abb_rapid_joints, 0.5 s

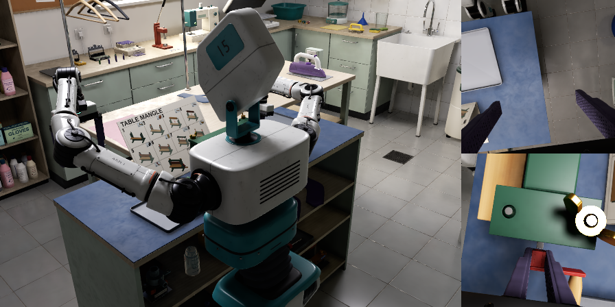R joints 110 63 -115 59 -69 91 -96, 485 -516 102, -4 17 -98, 100 1 -4, 21. L joints 118 33 -96 64 108 -109 33, 538 257 289, 0 0 -100, 0 100 0, 128. Torso joints 395. Base. Camera -725 835 922, 64 -63 -44, -71 -71 -2
T_ROB_R: MoveAbsJ [109.5,63.2,-115.2,59.3,-69.0,91.4,-96.2], vmax, fine, tool0;
T_ROB_R: g_MoveTo 21.3;
T_ROB_L: MoveAbsJ [118.2,33.0,-96.0,64.0,107.5,-108.7,32.7], vmax, fine, tool0;
T_ROB_L: g_MoveTo 128.0;
Set_torso [395.3];
Set_base [0.0,0.0,0.0];

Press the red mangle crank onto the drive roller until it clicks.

T_ROB_R: MoveAbsJ [110.1,63.9,-114.9,62.6,-69.4,90.9,-93.6], vmax, fine, tool0;
T_ROB_R: g_MoveTo 0.0;
T_ROB_L: MoveAbsJ [118.2,33.2,-96.0,64.1,107.5,-108.6,32.7], vmax, fine, tool0;
